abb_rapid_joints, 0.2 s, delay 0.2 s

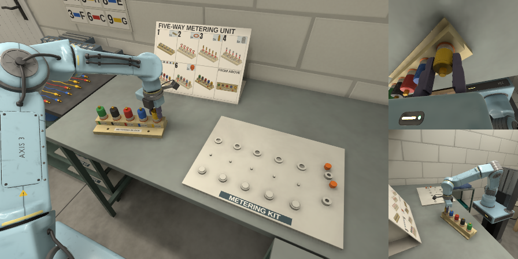R joints -41 49 -54 91 23 74 146, 610 91 74, 1 0 -100, -19 -98 0, 29. Torso joints 446. Base. Camera 118 -313 599, 63 33 -70, 42 -91 -5
MoveAbsJ [-41.3,49.1,-54.2,90.5,22.8,74.3,146.0], vmax, fine, tool0;
g_MoveTo 28.9;
Set_torso [446.3];
Set_base [0.0,0.0,0.0];

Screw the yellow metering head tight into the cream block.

MoveAbsJ [-43.6,50.8,-58.3,91.4,25.4,76.2,156.8], vmax, fine, tool0;
g_MoveTo 19.8;
Set_base [0.0,0.1,0.0];
